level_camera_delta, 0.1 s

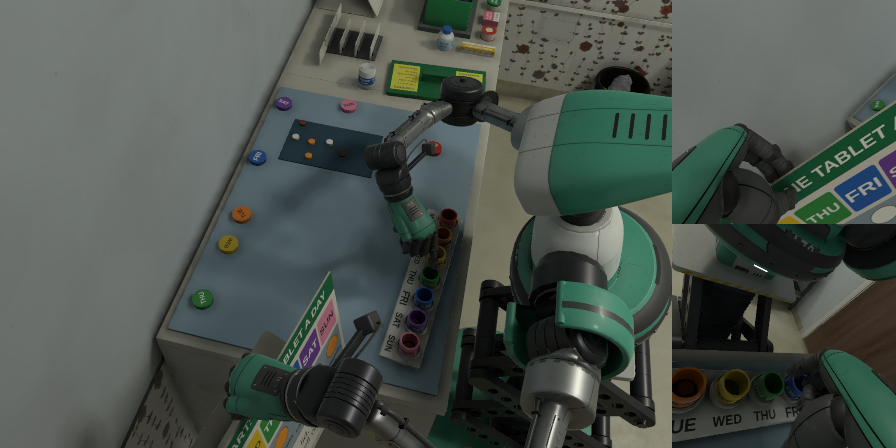R 192 1073 764, 1 100 0, 60 0 -80, 71, tips 15 -12 123, 16 104 124, 6 44 75, -10 41 66, -21 39 60. L -81 807 325, -13 99 6, 89 14 -44, 0, tips 14 -39 124, 24 -53 125, 5 -53 125, -10 -43 56, -22 -42 51. Base. Camera 1172, 2 79 61, 100 -2 0

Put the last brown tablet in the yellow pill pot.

R500500500500500500501t500500500i500502500m500500500r500500500l500500500 L500499500500500500500t500489496i499506498m500507496r500500500l500500500 B500500500
